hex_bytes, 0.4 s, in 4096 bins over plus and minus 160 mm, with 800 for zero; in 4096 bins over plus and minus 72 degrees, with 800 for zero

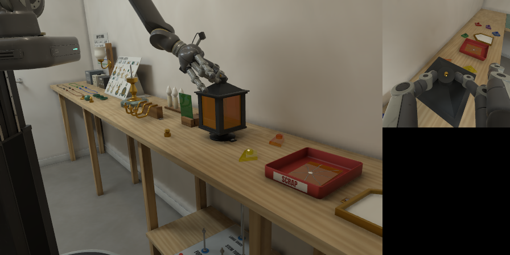R 92 154 1109, 73 57 -37, -45 0 -89, 37, tips 0 -32 176, 30 105 172, 0 28 178, -30 99 175. Base. Camera 382, -2 29 96, 100 6 0

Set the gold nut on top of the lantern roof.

83C8037AA800800800A6E80079A80280085F7BB8008858018008AC797800800800
